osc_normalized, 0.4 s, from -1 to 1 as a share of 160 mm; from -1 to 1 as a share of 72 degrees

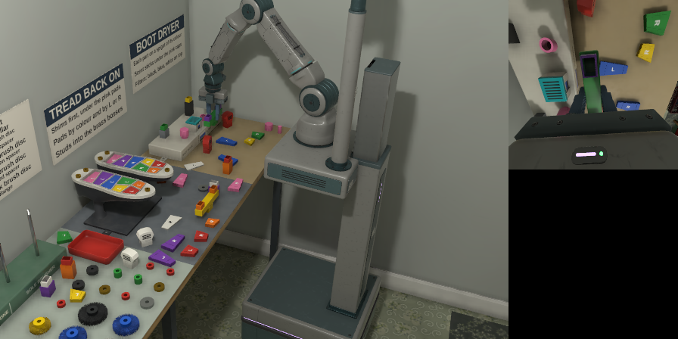R 544 -106 122, 0 0 -100, -99 -11 0, 26. Base. Camera -484 1774 1174, 35 -78 -52, -91 -42 3

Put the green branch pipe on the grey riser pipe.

[0.349, 0.430, 0.186, -0.001, 0.001, -0.014, 1.00, 0.000, 0.000, 0.000]
